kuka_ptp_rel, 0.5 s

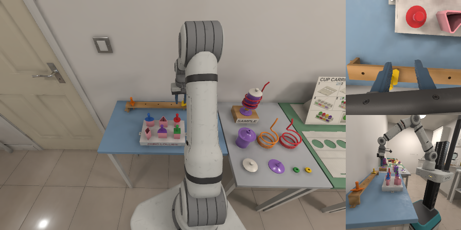R joints 21 34 99 0 47 -4, 576 -201 167, 0 0 -100, 30 95 0, 38. Torso joints 518. Base. Head -25 48. Camera -4 117 768, 61 -28 -74, -42 -91 0

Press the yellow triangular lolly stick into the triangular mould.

PTP_REL {A1 2.71, A2 11.02, A3 -17.75, A4 0.11, A5 6.94, A6 -2.33}
